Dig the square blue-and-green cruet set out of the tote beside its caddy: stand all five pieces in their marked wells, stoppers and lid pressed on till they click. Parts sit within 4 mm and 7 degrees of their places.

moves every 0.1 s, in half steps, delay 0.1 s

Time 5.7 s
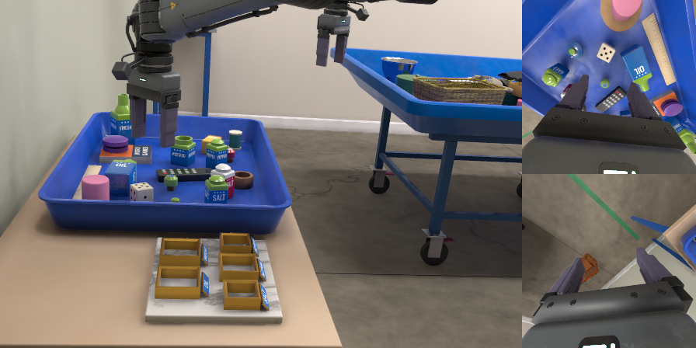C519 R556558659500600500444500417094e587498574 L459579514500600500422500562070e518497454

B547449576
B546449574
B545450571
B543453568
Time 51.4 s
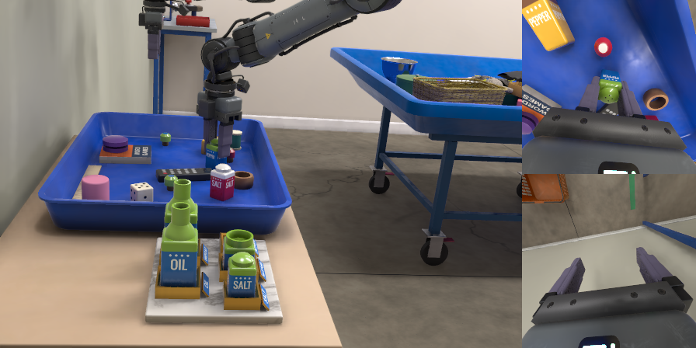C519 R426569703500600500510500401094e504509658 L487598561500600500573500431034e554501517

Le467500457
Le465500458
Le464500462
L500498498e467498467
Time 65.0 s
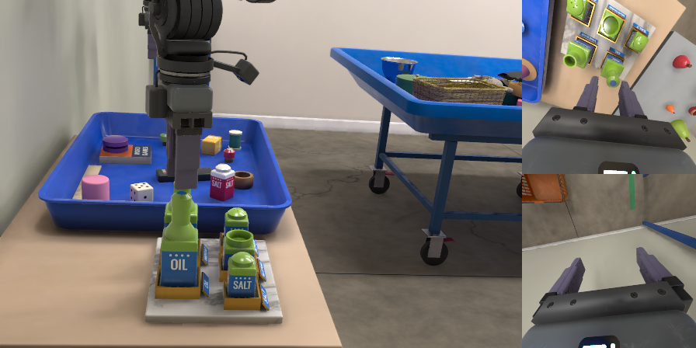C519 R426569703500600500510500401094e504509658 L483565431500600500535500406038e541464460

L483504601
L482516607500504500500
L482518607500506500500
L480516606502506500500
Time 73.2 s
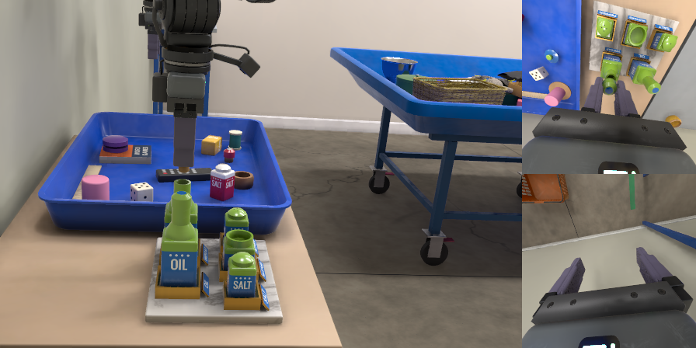C519 R426569703500600500510500401094e504509658 L481567451500600500510500401025e546464462

hold
hold
L498510501
L495520503
L498522501498502500500
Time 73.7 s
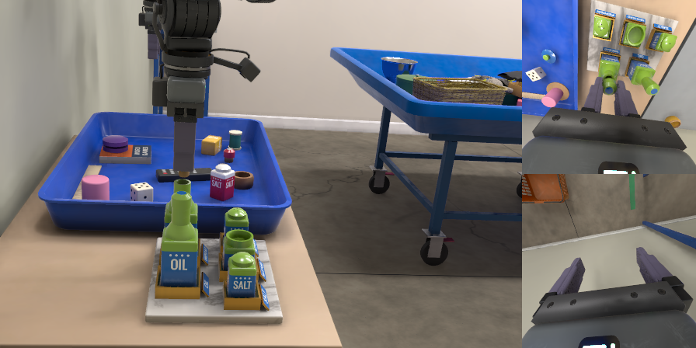C519 R426569703500600500510500401094e504509658 L482568449500600500510500401025e546464462

L500520500
L502520500500500500500
L503518503
L503516505
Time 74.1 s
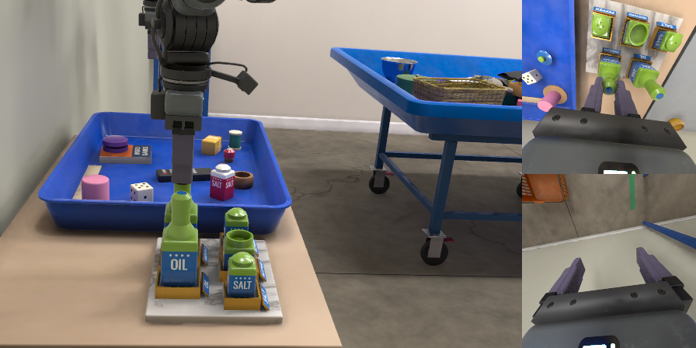C519 R426569703500600500510500401094e504509658 L481573450500600499510499400025e544467463

L506520508
L508526510
L510530511
hold
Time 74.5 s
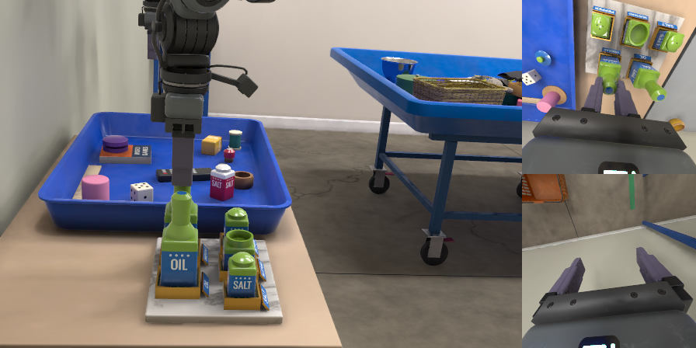C519 R426569702500600500510500401094e504509658 L481574449500600499510499400025e544467463

hold
L504516507502500500514
L501502502
L500500502
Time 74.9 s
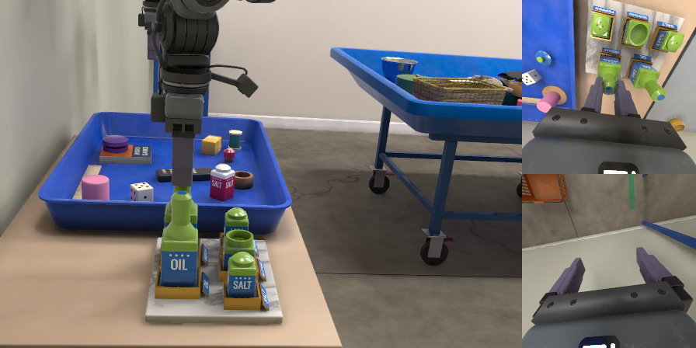C519 R426569702500600500510500401094e504509658 L481574449500600499510499400025e544467463

hold
hold
hold
hold
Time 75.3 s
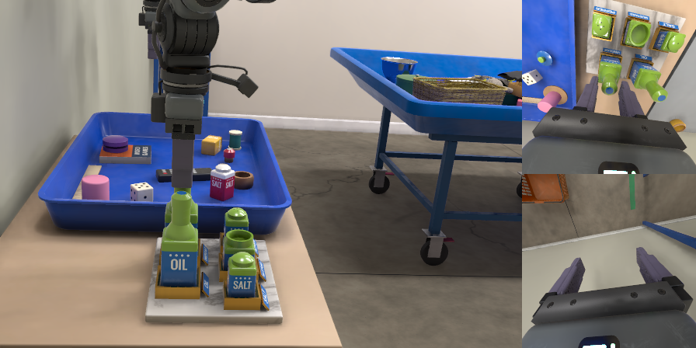C519 R426569703500600500510500401094e504509658 L481574450500600500510500400039e544467463

hold
L500484500
L500468502
L500452510
L496450526
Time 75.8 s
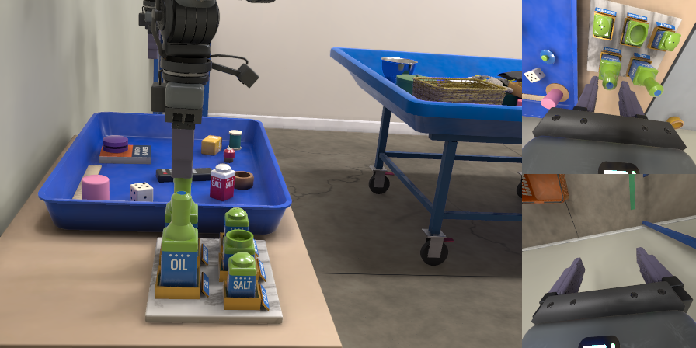C519 R426569703500600500510500401094e504509658 L481569450500600500510500400039e545465462

L491478553
L486514579
L484540589500498498500
L484552582
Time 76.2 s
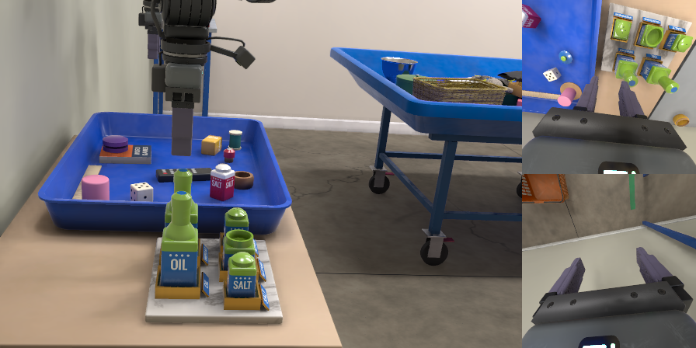C519 R426569703500600500510500401094e504509658 L479566461500600500510500400039e547465463

L485556579
L487558577
L487560577
L485560575
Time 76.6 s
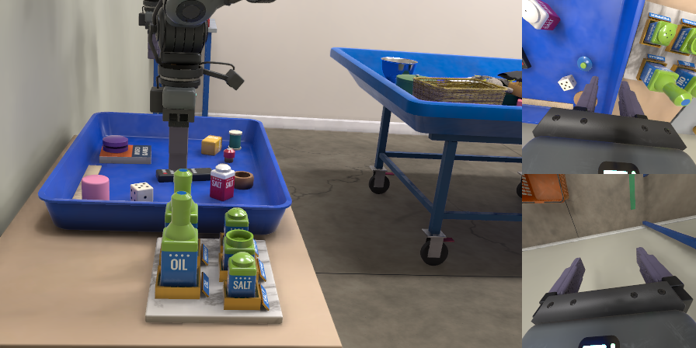C519 R426569703500600500510500401094e504509658 L475579481501600500511500401039e543477470

L488556563
L492552549
L494542532
L498530516
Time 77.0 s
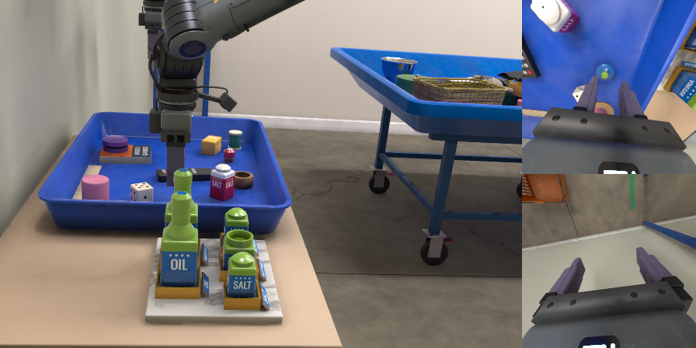C519 R426569703500600500510500401094e504509658 L473590493501600500511500401039e540487478

L499516504
hold
L500500500
hold
hold
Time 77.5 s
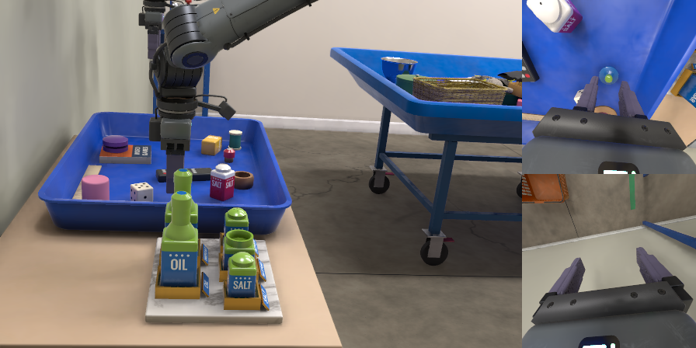C519 R426569703500600500510500401094e504509658 L473594495500600500510500401039e539489480

L502510500
L502520499
L502528500
L500530500500500502461
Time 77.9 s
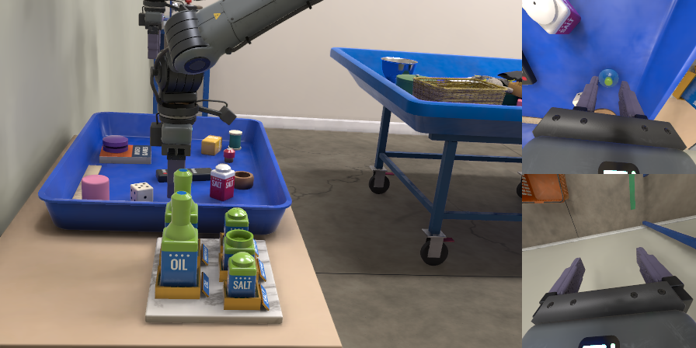C519 R426569703500600500510500401094e504509658 L473597495501600500510500401039e539489481

L500526502
L500518500
L500510500
hold
